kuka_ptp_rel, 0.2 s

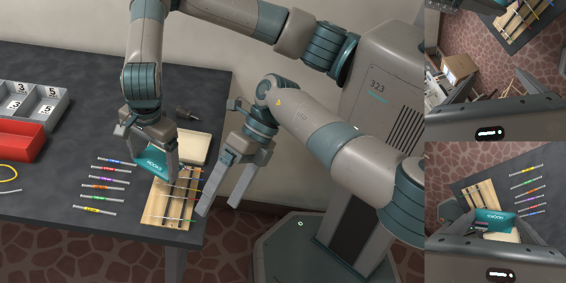R joints 115 56 -117 109 -75 84 37, 537 -354 111, -10 -1 -99, 19 -98 -1, 109. L joints 105 -4 -95 109 73 -93 -154, 531 -141 159, 54 2 -84, -84 -4 -54, 115. Torso joints 612. Camera 949 205 844, -54 -49 -68, -72 69 7

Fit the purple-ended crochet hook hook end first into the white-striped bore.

R: PTP_REL {A1 1.99, A2 5.67, A3 -1.83, A4 6.16, A5 -2.82, A6 -0.42, A7 -4.31}
R: GRIP(98.7)
L: PTP_REL {A1 0.45, A2 1.45, A3 0.40, A4 1.62, A5 0.34, A6 -0.16, A7 0.05}
L: GRIP(127.8)
